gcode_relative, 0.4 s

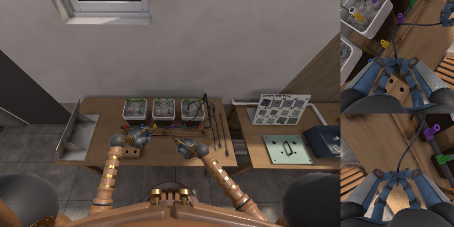R 450 -78 118, 38 32 -87, 32 -93 -20, 6, tips 0 -11 177, 14 2 177, 4 15 175, -12 -3 174. L 510 158 186, 46 -41 -78, -34 -90 27, 12, tips 0 9 180, 12 -4 179, 2 -22 178, -19 3 177. Base. Head 0 57. Camera 102 0 1116, 54 0 -84, 0 -100 0

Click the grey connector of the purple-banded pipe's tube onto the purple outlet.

T1 G91 G1 X12.1 Y-12.5 Z36.6 A10.2 B-7.5 C-11.3 S0.0
T2 G91 G1 X27.7 Y-52.5 Z41.6 A-9.9 B-9.2 C10.6 S0.4
